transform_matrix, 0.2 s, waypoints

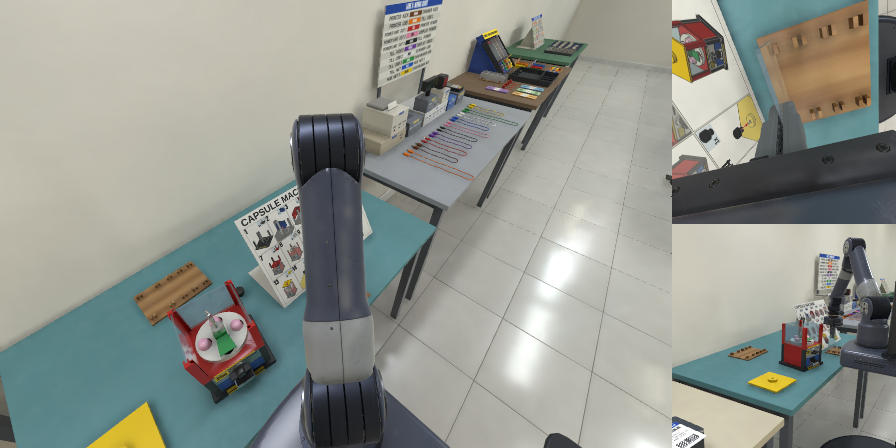R 353 -276 855, -1 0 -100, -100 0 1, 3. Base. Camera -5 91 1560, 47 -54 -70, -75 -66 0
matrix: -0.004 -1.000 -0.009 0.353 -1.000 0.004 -0.001 -0.276 0.001 0.009 -1.000 0.855; gripper: 0.003
base: 0.000 0.000 0.000

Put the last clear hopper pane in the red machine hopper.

matrix: -0.006 -1.000 0.001 0.353 -1.000 0.006 0.005 -0.276 -0.005 -0.001 -1.000 0.875; gripper: 0.000
base: -0.001 0.001 0.000
